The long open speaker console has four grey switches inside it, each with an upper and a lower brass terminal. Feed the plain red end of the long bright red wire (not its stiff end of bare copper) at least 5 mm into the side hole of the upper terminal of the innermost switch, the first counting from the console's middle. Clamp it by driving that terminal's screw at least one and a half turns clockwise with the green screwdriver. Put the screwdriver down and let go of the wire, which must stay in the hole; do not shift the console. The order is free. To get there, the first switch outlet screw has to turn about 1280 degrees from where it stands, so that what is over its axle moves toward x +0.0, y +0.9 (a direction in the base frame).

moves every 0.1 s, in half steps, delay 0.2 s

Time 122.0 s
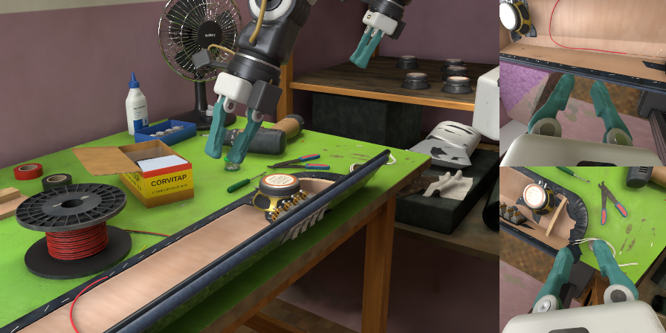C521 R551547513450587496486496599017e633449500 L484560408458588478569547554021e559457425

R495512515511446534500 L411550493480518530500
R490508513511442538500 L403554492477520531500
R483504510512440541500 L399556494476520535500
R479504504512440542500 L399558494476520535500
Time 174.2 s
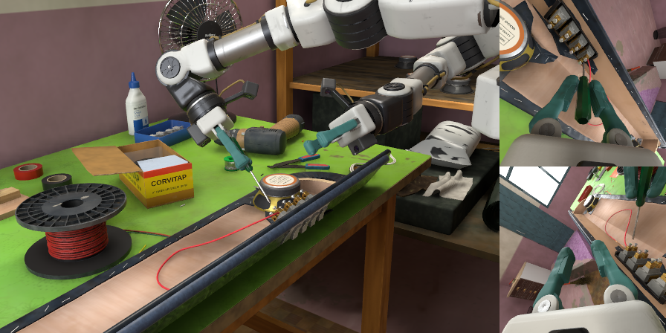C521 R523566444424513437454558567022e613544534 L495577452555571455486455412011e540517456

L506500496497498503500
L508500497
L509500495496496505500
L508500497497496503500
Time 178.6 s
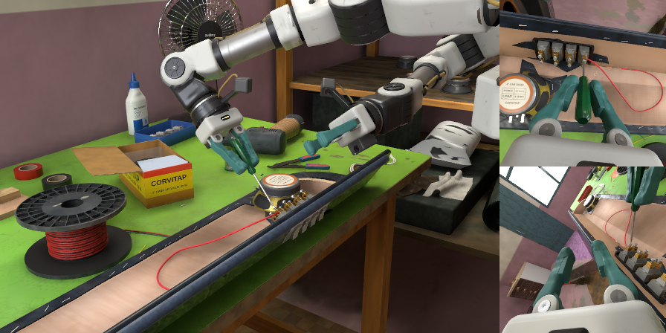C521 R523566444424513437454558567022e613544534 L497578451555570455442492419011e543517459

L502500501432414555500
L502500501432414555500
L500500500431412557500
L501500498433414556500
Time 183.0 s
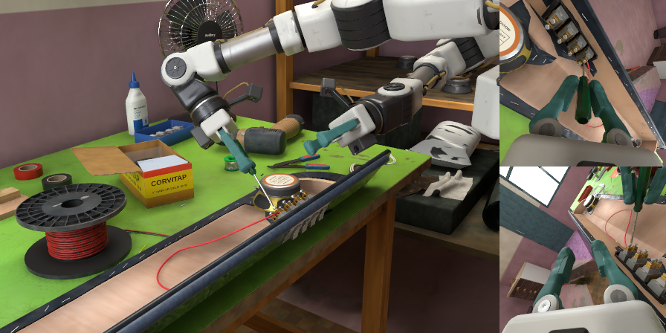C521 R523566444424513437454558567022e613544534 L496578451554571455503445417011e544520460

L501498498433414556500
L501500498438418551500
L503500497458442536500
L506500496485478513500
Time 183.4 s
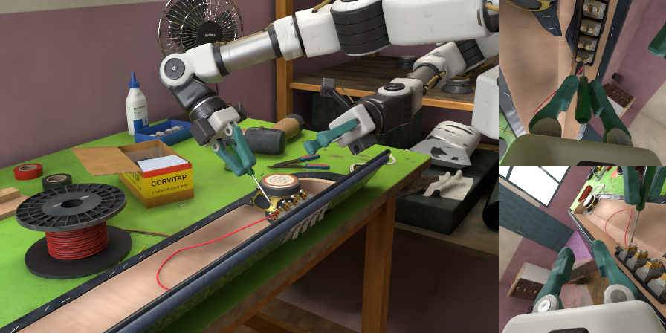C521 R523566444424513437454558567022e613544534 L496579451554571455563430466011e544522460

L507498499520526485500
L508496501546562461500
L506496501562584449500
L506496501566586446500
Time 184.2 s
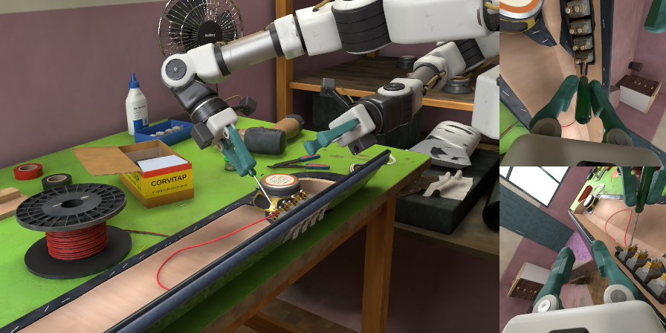C521 R523566444424513437454558567022e613545534 L497579451554571455512440421011e544519461

L506496496568588445500
L504496495567586444500
L504496495567588444500
L504496495567588444500
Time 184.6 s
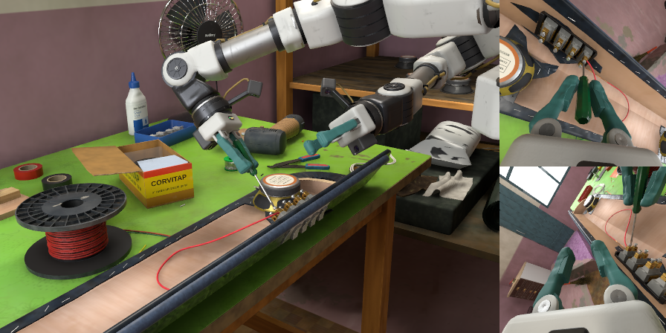C521 R523566444424513437454558567022e613544534 L497578450554571455448486416011e544516461

L504496495567588444500
L502496495567588444500
L502498496567586444500
L502498496563580447500
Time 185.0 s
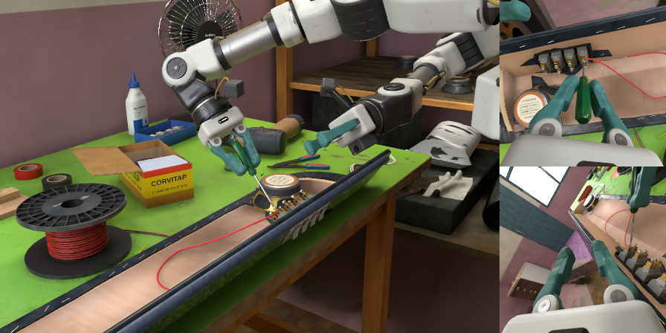C521 R523566444424513437454558567022e613544534 L497578450554571455416540464011e543514460

L500496500542556464500
L499496502516520488500
L501496503479474517500
L504498502453438540500
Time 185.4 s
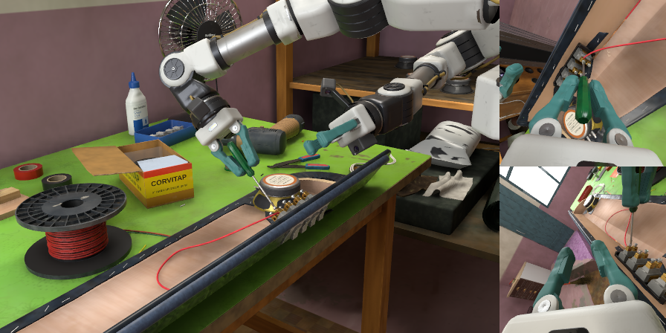C521 R523566443424513437454558567022e613544534 L497578449554571455428567519011e542513458

L505498502437418553500
L505498502433414556500
L505498502433412556500
L505498502434412554500
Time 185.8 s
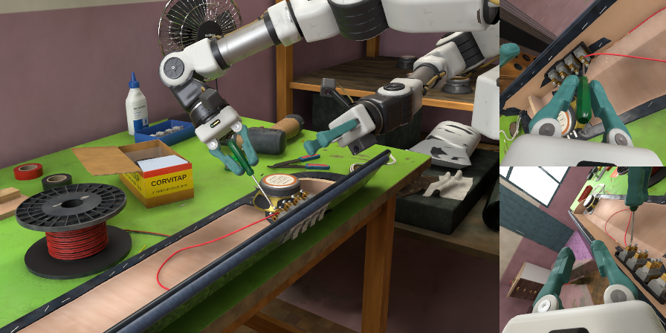C521 R523566444424513437454558567022e613544534 L497578450554571455416546471011e543515459

L505498504434412554500
L503500503433414556500
L503500503433414556500
L502500501433412556500
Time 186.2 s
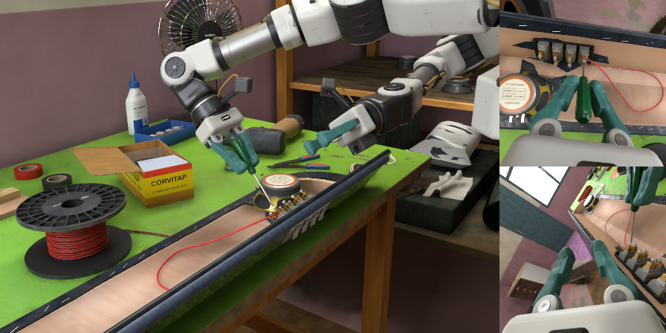C521 R523566444424513437454558567022e613544534 L497578451554571455442493419011e544517460

L502500501432410555500
L500500500432412555500
L500500500433412556500
L501500498433412556500
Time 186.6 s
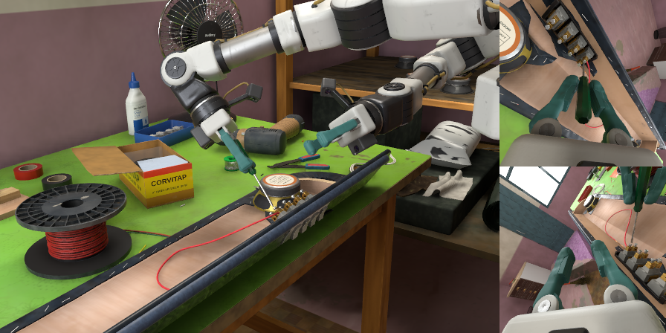C521 R523566444424513437454558567022e613544534 L497578451554571455504444417011e544520460

L501500498433412556500
L501498498435416552500
L503500497456444535500
L506500496483478514500
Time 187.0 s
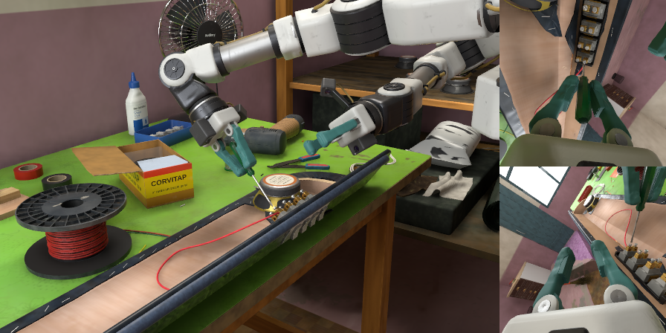C521 R523566444424513437454558567022e613544534 L496579451554571455563430466011e544522459

L507500499520526485500
L508496501548562462500
L508496501562582449500
L506496501567588444500
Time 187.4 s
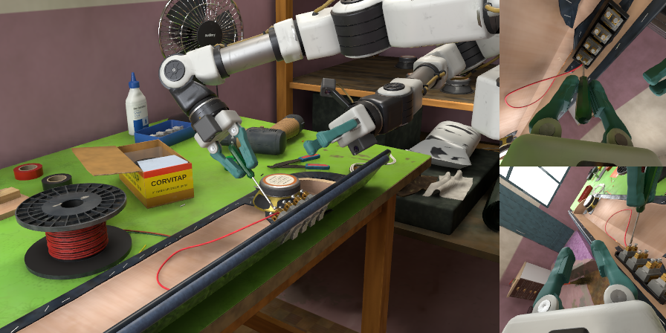C521 R523566444424513437454558567022e613544534 L496579450554571455568431474011e544522460

L507496499567588444500
L505496498568588445500
L505494498568588445500
L505496498566586446500
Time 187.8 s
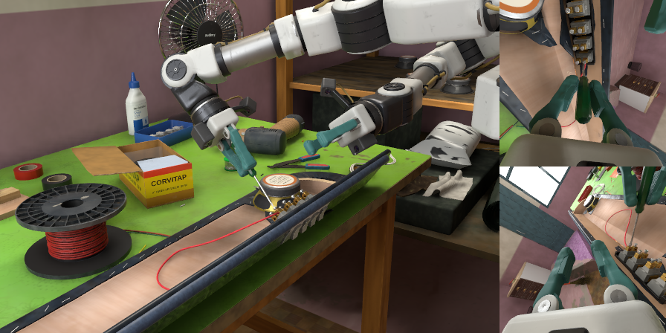C521 R523566444424513437454558567022e613544534 L497579451554571455511440420011e544519461

L505496498567586444500
L505496498566586446500
L504496495568588445500
L504496495568588445500
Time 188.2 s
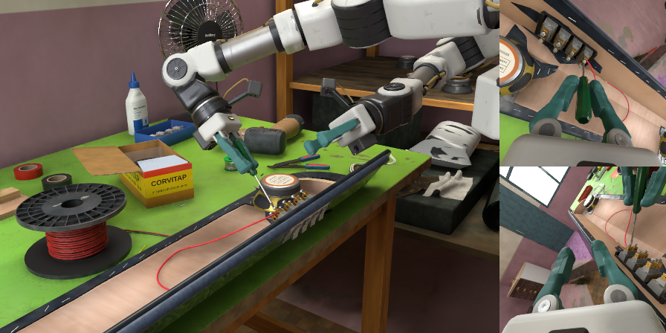C521 R523566444424513437454558567022e613544534 L497579450554571455448486416011e544517461

L502496495567588444500
L502496496567588444500
L502496496567588444500
L502498496562582449500
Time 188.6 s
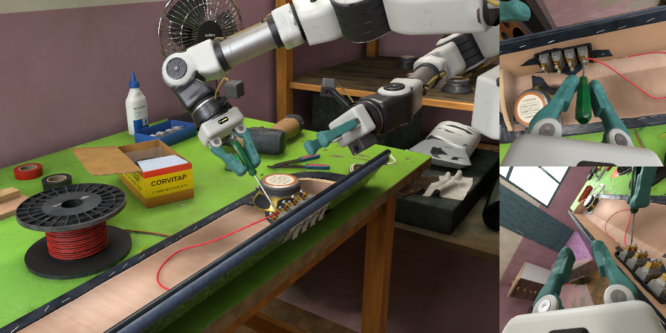C521 R523566444424513437454558567022e613544534 L497578450554571455416541464011e543515460

L503498497542554466500
L503498499520524485500
hold
hold
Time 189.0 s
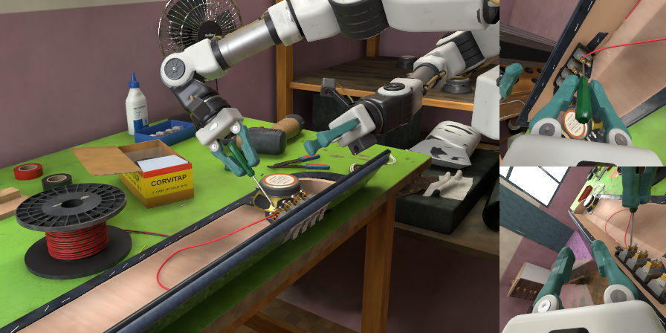C521 R523566444424513437454558567022e613544534 L497578449554571455428567519011e542514459

L504498500
hold
L502496501498500499500
L501496503484484511500
L503496503463454529500
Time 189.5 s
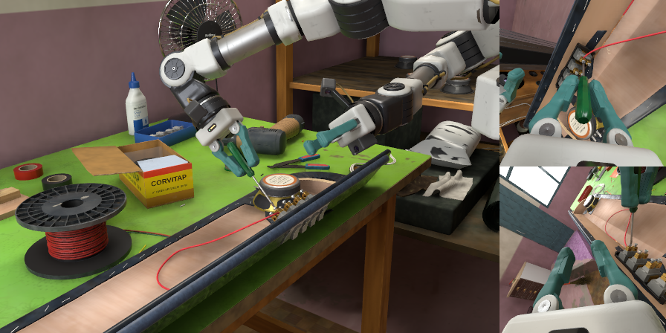C521 R523566444424513437454558567022e613544534 L497578449554571455429567520011e542514459

L505496502444426547500
L505498502434414554500
L505498502433414556500
L504500502433414556500
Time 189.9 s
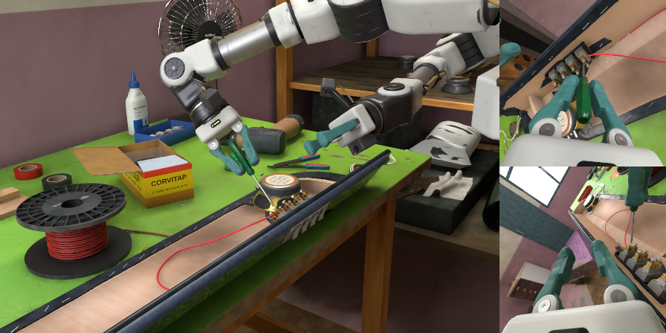C521 R523566444424513437454558567022e613544534 L497578450555570455416546470011e543516459

L504500502433414557500
L504500502433414556500
L503498503433412556500
L503498503433412556500
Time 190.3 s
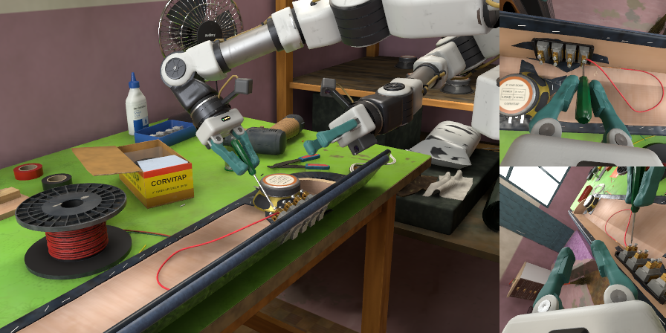C521 R523566444424513437454558567022e613544534 L497578450554571454441493419011e544518461

L502500501431412557500
L502500501433414556500
L500500500431412557500
L500500500433412556500
